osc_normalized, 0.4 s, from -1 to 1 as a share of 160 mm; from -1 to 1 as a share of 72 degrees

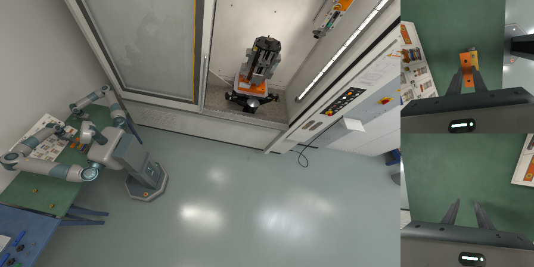R 581 -318 78, 0 0 -100, 100 -1 0, 46. L 528 -45 155, 0 0 -100, -100 0 0, 27. Base. Camera -731 395 1460, 5 -52 -85, -98 -18 5

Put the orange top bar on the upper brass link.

[0.000, 0.000, 0.000, 0.000, 0.000, 0.000, 0.28, -0.092, -0.016, -0.085, 0.000, 0.000, 0.000, 0.77, 0.000, 0.000, 0.000]
